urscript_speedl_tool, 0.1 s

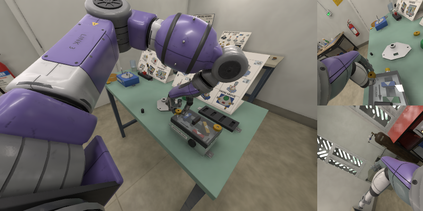R 453 -121 -91, 55 -5 83, 83 11 -54, 96, tips 15 -12 123, 21 106 124, 4 106 125, -13 107 122. L 79 272 322, 0 100 -1, 88 -1 -48, 18, tips 15 -30 124, 24 -64 126, 6 -63 125, -10 -43 56. Base. Head 49 37. Camera 375, 0 61 79, 100 0 0

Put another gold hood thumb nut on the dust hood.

speedl(in_tool([0.000, 0.000, 0.000, 0.00, 0.00, 0.00]), a=5) # right
rq_move(0) # right
set_thumb([0.000, 0.000, 0.000]) # right
set_index([0.000, 0.000, 0.000]) # right
set_middle([0.000, 0.000, 0.000]) # right
set_ring([0.000, 0.000, 0.000]) # right
speedl(in_tool([0.001, 0.001, 0.022, 0.00, 0.00, 0.00]), a=5) # left
rq_move(246) # left
set_thumb([0.000, 0.000, 0.000]) # left
set_index([0.000, 0.000, 0.000]) # left
set_middle([0.000, 0.000, 0.000]) # left
set_ring([0.000, 0.000, 0.000]) # left
set_base([0.000, 0.000, 0.00])
set_head([0.00, 0.00])
